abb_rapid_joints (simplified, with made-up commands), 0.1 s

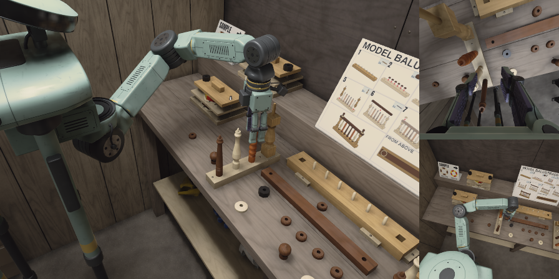R joints -27 117 72 98 60 102 -62, 621 -221 197, 0 1 -100, -29 -96 0, 48. Torso joints 618. Base. Camera 113 -821 763, 41 68 -61, 86 -51 0
MoveAbsJ [-26.9,117.0,72.1,97.7,59.9,102.5,-61.6], v10, fine, tool0;
g_MoveTo 48.0;
Set_torso [618.0];
Set_base [0.0,0.0,0.0];

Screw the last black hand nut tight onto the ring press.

MoveAbsJ [-22.7,114.3,76.8,99.4,63.4,98.2,-77.7], v300, fine, tool0;
Set_base [-0.2,-0.2,0.0];
